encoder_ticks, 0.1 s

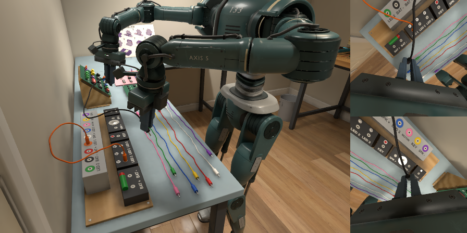R joints 94 32 -98 86 87 -80 2, 546 -153 1047, 14 -1 -99, 78 -62 12, 11. L joints 90 56 -93 98 95 -76 -10, 494 246 1046, 9 -19 -98, -79 -61 5, 11. Torso joints 489. Base. Camera 609 776 1365, -31 -82 -48, -94 35 0
3122,2416,929,3027,3040,1137,2073,11,3076,2682,990,3165,3127,1183,1929,11,489,0,0,2048

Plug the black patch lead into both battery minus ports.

3101,2353,965,2971,3030,1213,2157,0,3041,2726,1027,3166,3172,1278,1946,0,488,0,0,2048
